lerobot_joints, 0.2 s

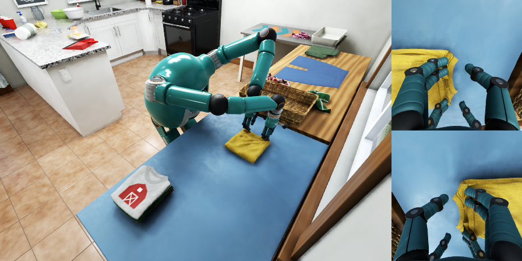R joints 119 12 -86 49 -80 77 -29, 560 134 818, 0 9 -100, -1 -100 -9, 30, tips 0 -24 145, 12 23 147, -12 23 147. L joints 145 51 -130 118 -75 50 166, 437 141 819, 2 10 -100, 4 99 10, 31, tips 0 24 145, 12 -23 146, -12 -23 146. Torso joints 388. Base. Camera 813 -716 1574, -52 54 -66, 74 68 -3
{"right_j1.pos": 118.9, "right_j2.pos": 12.1, "right_j3.pos": -85.5, "right_j4.pos": 49.0, "right_j5.pos": -79.9, "right_j6.pos": 77.4, "right_j7.pos": -28.5, "right_grip.pos": 24, "right_thumb_x.pos": 0.0, "right_thumb_y.pos": -24.3, "right_thumb_z.pos": 145.5, "right_index_x.pos": 11.5, "right_index_y.pos": 23.2, "right_index_z.pos": 146.6, "right_middle_x.pos": -11.5, "right_middle_y.pos": 23.1, "right_middle_z.pos": 146.9, "left_j1.pos": 145.5, "left_j2.pos": 51.3, "left_j3.pos": -130.3, "left_j4.pos": 117.9, "left_j5.pos": -74.6, "left_j6.pos": 50.3, "left_j7.pos": 165.6, "left_grip.pos": 24, "left_thumb_x.pos": 0.0, "left_thumb_y.pos": 24.4, "left_thumb_z.pos": 145.1, "left_index_x.pos": 11.5, "left_index_y.pos": -23.3, "left_index_z.pos": 146.3, "left_middle_x.pos": -11.5, "left_middle_y.pos": -23.3, "left_middle_z.pos": 146.4, "t1.pos": 387.6, "forward.pos": 0.0, "left.pos": 0.0, "turn_left.pos": 0.0}

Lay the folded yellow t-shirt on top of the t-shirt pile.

{"right_j1.pos": 118.7, "right_j2.pos": 12.1, "right_j3.pos": -85.2, "right_j4.pos": 49.3, "right_j5.pos": -80.0, "right_j6.pos": 76.4, "right_j7.pos": -28.3, "right_grip.pos": 24, "right_thumb_x.pos": 0.0, "right_thumb_y.pos": -24.4, "right_thumb_z.pos": 145.6, "right_index_x.pos": 11.5, "right_index_y.pos": 23.6, "right_index_z.pos": 146.8, "right_middle_x.pos": -11.5, "right_middle_y.pos": 23.2, "right_middle_z.pos": 147.0, "left_j1.pos": 145.7, "left_j2.pos": 51.0, "left_j3.pos": -130.7, "left_j4.pos": 117.9, "left_j5.pos": -74.8, "left_j6.pos": 51.1, "left_j7.pos": 165.8, "left_grip.pos": 24, "left_thumb_x.pos": 0.0, "left_thumb_y.pos": 24.7, "left_thumb_z.pos": 145.0, "left_index_x.pos": 11.5, "left_index_y.pos": -24.1, "left_index_z.pos": 146.3, "left_middle_x.pos": -11.5, "left_middle_y.pos": -23.4, "left_middle_z.pos": 146.4, "t1.pos": 387.6, "forward.pos": 0.0, "left.pos": 0.2, "turn_left.pos": 0.0}
